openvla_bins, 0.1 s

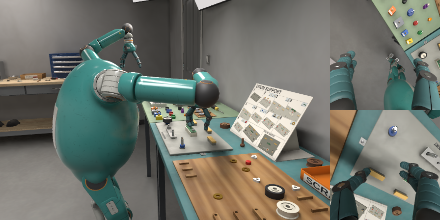R 159 72 1227, 1 97 25, -73 -17 66, 66, tips 0 -42 145, 12 41 147, -12 41 147. L -229 -298 1737, 7 96 27, 86 8 -50, 126, tips 0 75 145, 12 -74 147, -12 -74 147. Base. Camera 469, -2 -97 -24

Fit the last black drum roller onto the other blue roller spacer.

137 133 108 128 128 128 133 128 128 128 128 128 128 128 128 128 128 128 128 128 128 128 255 128 128 128 128 128 128 128 128 128 128 128 128
